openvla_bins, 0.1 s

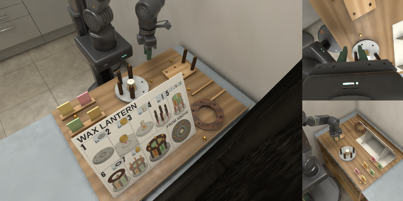R -17 -219 867, -2 56 83, 29 79 -53, 33. Base. Camera 760, 1 -56 -83

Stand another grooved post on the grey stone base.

148 120 132 128 123 119 77 128 128 128
